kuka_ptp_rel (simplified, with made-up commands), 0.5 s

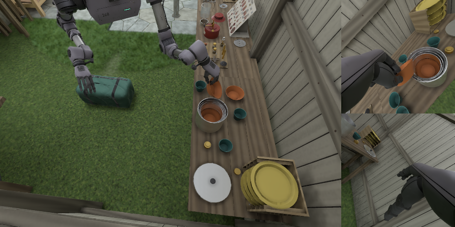R joints -55 14 138 -24 -18 16, 284 -303 1094, 52 -19 -83, 84 26 47, 96, tips 15 -12 123, 26 106 124, 5 106 125, -16 106 122, -40 102 103. L joints 21 4 98 -21 -92 37, 544 363 1103, -3 0 -100, -72 -70 2, 0, tips 15 -42 123, 21 -56 125, 5 -54 124, -12 -43 55, -28 -40 51. Torso joints 642. Base. Camera 1066 -109 1867, -47 19 -86, 41 91 -2

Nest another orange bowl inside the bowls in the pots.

R: PTP_REL {A1 -0.02, A2 -0.27, A3 0.11, A4 0.51, A5 -0.01, A6 -0.71}
L: PTP_REL {A1 8.28, A2 -2.41, A3 -15.40, A4 4.40, A5 9.89, A6 -7.62}
